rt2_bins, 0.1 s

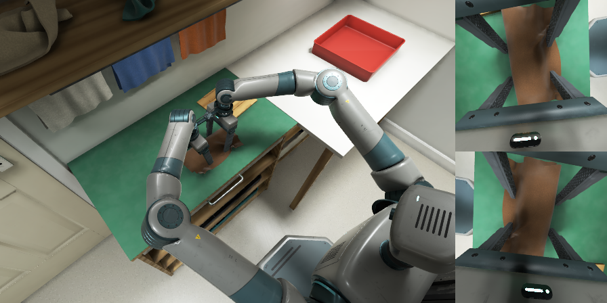R 713 -5 17, 0 19 -98, 100 0 0, 100. L 713 83 16, 0 -19 -98, -100 0 0, 103. Base. Camera 245 365 903, 39 -35 -85, -67 -74 0

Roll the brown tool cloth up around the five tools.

0 128 128 128 128 128 128 60 128 128 128 128 128 128 57 128 128 128
